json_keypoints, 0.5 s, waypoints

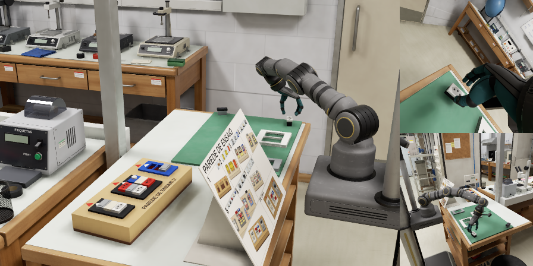R 332 -444 63, 0 0 -100, -98 -19 0, 36, tips 13 15 104, 18 63 105, 3 64 105. Base. Camera 19 1576 793, 30 -88 -38, -95 -32 0
{"arm": {"points": [331.6, -443.9, 183.4, 359.2, -438.3, 63.4, 304.0, -448.9, 63.3], "thumb": [12.7, 14.8, 104.4], "index": [17.8, 63.4, 105.1], "middle": [3.4, 63.8, 105.2]}, "base": [0.0, 0.0, 0.000]}

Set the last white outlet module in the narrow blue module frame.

{"arm": {"points": [333.0, -441.4, 160.1, 360.7, -435.7, 40.2, 305.6, -446.9, 40.1], "thumb": [12.7, 16.3, 104.5], "index": [17.8, 62.4, 105.1], "middle": [3.4, 62.3, 105.1]}, "base": [0.0, 0.1, 0.000]}
